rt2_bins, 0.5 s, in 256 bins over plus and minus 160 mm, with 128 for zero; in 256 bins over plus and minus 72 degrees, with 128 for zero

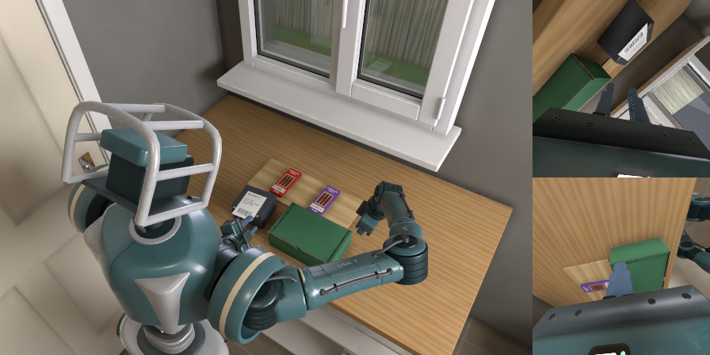R 538 -234 928, 0 27 -96, -100 -2 0, 0. L 375 66 919, 91 16 -37, 22 57 79, 26. Base. Camera -254 -514 2021, 54 43 -72, 59 -81 -5

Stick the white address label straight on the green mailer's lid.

0 128 127 128 128 128 128 255 125 162 130 160 128 116 195 128 128 128
